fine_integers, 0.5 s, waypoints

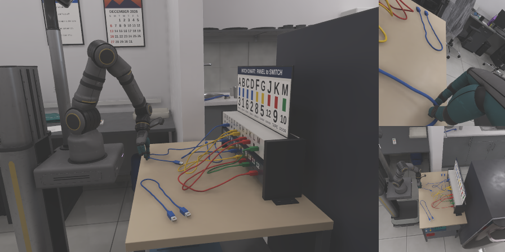R 293 22 23, 20 -8 -98, -37 -93 0, 0, tips 13 31 105, 14 47 105, 5 37 61. Base. Camera 366 -1004 394, 10 97 -23, 99 -11 -3
29321,2246,2341,30322,-5847,3251,0,1321,3138,10480,1354,4656,10541,520,3671,6140,0,0,0

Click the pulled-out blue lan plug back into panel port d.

29321,2246,2541,30394,-5718,3225,1567,1266,1851,10375,1254,5755,10541,520,3674,6171,4,19,0
